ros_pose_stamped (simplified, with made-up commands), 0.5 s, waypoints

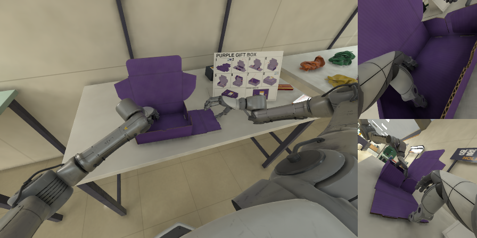R 548 -464 849, 41 51 -75, 46 60 66, 73, tips 11 2 133, 25 91 136, 7 91 135, -12 91 131. L 640 -145 816, 2 -1 -100, -70 72 -3, 98, tips 9 8 133, 25 -107 135, 6 -105 135, -12 -108 132. Base. Head -27 46. Camera 122 -41 1387, 62 -32 -72, -46 -89 0
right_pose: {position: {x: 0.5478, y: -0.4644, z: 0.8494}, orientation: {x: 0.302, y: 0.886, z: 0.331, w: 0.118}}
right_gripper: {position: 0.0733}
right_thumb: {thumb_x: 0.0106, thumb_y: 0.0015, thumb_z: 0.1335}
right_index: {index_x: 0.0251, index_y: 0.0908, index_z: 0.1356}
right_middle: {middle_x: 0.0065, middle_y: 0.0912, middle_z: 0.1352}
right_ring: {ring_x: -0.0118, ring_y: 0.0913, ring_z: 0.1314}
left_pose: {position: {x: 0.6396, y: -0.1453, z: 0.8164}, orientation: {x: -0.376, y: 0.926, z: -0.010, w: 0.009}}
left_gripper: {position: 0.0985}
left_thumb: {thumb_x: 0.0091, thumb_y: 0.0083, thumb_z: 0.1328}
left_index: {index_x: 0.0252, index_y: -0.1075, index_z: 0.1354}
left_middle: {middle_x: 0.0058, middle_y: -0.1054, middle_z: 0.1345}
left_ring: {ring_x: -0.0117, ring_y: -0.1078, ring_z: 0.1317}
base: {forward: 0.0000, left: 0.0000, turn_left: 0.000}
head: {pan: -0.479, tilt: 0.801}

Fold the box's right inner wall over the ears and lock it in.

right_pose: {position: {x: 0.5534, y: -0.4474, z: 0.8871}, orientation: {x: 0.303, y: 0.883, z: 0.338, w: 0.117}}
right_gripper: {position: 0.0573}
right_thumb: {thumb_x: 0.0136, thumb_y: 0.0196, thumb_z: 0.1335}
right_index: {index_x: 0.0251, index_y: 0.0906, index_z: 0.1356}
right_middle: {middle_x: 0.0065, middle_y: 0.0909, middle_z: 0.1352}
right_ring: {ring_x: -0.0118, ring_y: 0.0911, ring_z: 0.1315}
left_pose: {position: {x: 0.6380, y: -0.1433, z: 0.8009}, orientation: {x: -0.377, y: 0.926, z: -0.010, w: 0.004}}
left_gripper: {position: 0.0834}
left_thumb: {thumb_x: 0.0101, thumb_y: -0.0002, thumb_z: 0.1348}
left_index: {index_x: 0.0251, index_y: -0.1077, index_z: 0.1354}
left_middle: {middle_x: 0.0082, middle_y: -0.1107, middle_z: 0.1361}
left_ring: {ring_x: -0.0117, ring_y: -0.1080, ring_z: 0.1317}
base: {forward: 0.0002, left: 0.0001, turn_left: 0.000}
head: {pan: -0.477, tilt: 0.800}
